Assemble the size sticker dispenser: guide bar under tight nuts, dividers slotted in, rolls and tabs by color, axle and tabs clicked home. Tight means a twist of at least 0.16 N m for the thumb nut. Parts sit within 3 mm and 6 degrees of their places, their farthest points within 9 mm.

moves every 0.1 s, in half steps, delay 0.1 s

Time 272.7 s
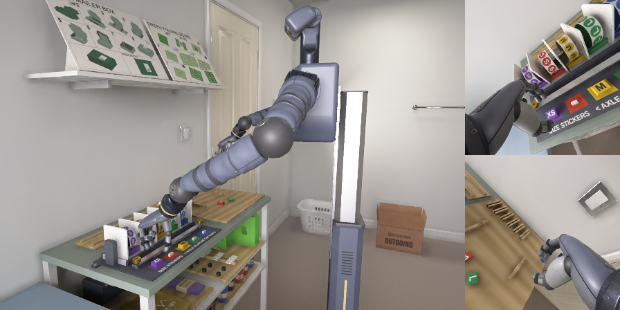C509 R491572660500600500404500528035t515521624i523571625m506572625r490540566l479539560e583501688 L441605475499600501591501459049t515485624i524421626m506421626r490459566l479460559e522518427

R568498573500522500500 L531424595
R574504580500524500500 L536442613
R574508582498524499500 L537458622e482546528
R572510581498524499500 L538470627e475562542
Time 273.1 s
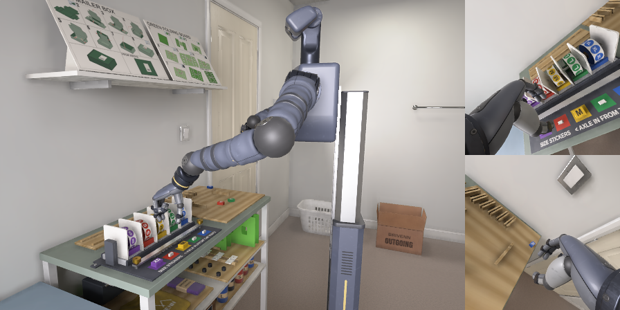C509 R505571676500600500410500543035t515521624i523571625m506572625r490540566l479539560e597492687 L448590496499600501591501459050t515486624i524421626m506420626r490460566l478461559e522518427

R572512581500524500500 L538480627e475576557
R571512577500524500500 L539484629e471582573
R559512562500520500500 L541488630e469582585
R542510546500514500500 L541494630e471580598
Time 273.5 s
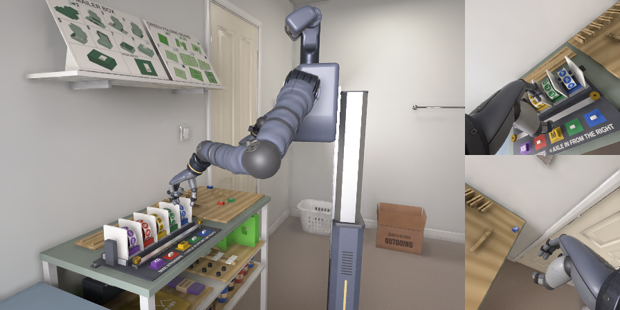C509 R520574693500600499419500559035t515521624i523571625m506572625r490540566l479539560e608483684 L456586523499600501591501459050t515486624i524421626m506420626r490460566l478461559e517534438

R523506527501508498500 L541498630e473574607
R510502514 L539500629500498500500e474564614
L540502627
L540504627
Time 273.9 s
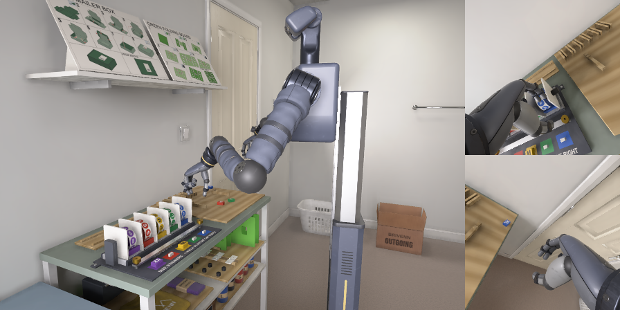C509 R525575698500600500422500563035t515521624i523571625m506572625r490540566l479539560e610480683 L465585551499600501591501460050t515486624i524421626m506420626r490460566l478461559e511549461

L541508630
R502500501 L541510630501500498500e496524625
L541516628e499514622
L540522625500500500500
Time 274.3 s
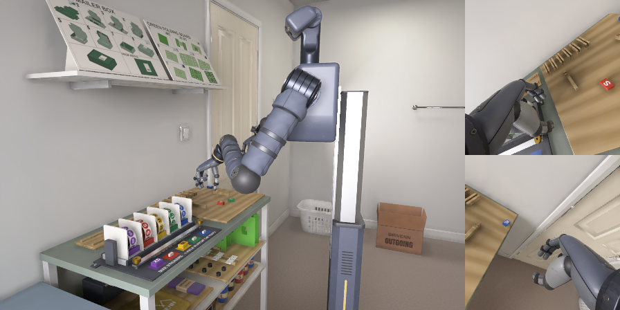C509 R525575698500600500422500563035t515521624i523571625m506572625r490540566l479539560e610480683 L474587579500600500592500460050t515486624i524421626m506420626r490460566l478461559e509558488

L538532625
L538540620e518494609
L535558609e497476592
L530572592e478464577
